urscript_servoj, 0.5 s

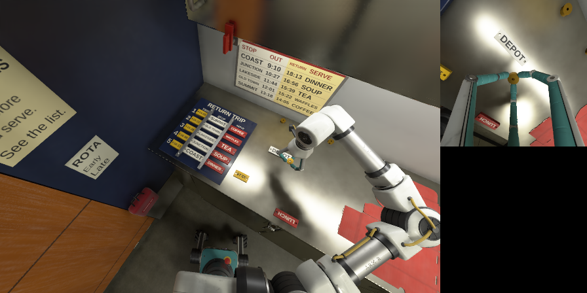R joints 122 57 -90 101 -84 105 -38, 544 -275 82, 9 -11 -99, -15 -98 10, 23, tips 0 -18 199, 15 9 199, -15 9 199. Torso joints 201. Base. Camera 214 -3 820, 45 5 -89, 10 -99 -1
servoj([2.1236, 0.9999, -1.5780, 1.7702, -1.4718, 1.8349, -0.6648])
rq_move(221)
set_thumb([0.000, -0.018, 0.199])
set_index([0.015, 0.009, 0.199])
set_middle([-0.015, 0.009, 0.199])
set_torso([0.201])
set_base([0.000, 0.000, 0.0000])

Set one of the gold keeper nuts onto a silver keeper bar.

servoj([2.1259, 0.6294, -1.5833, 1.7497, -1.3599, 1.7921, -1.3534])
rq_move(243)
set_thumb([0.000, -0.013, 0.198])
set_index([0.009, 0.005, 0.197])
set_middle([-0.008, 0.004, 0.197])
set_torso([0.200])
set_base([0.000, 0.000, 0.0001])
